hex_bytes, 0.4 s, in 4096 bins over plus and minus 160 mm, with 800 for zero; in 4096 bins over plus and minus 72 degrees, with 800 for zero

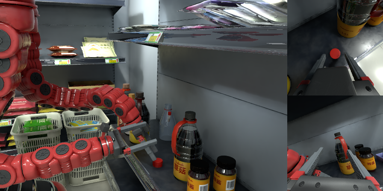R 19 336 816, 92 -15 37, 40 39 -83, 80. L 49 478 939, 53 85 -7, -12 0 -99, 65. Camera 532, 0 24 97, 100 -1 0

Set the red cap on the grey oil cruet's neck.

8008017FF8008008000007CC8028E0800800800439
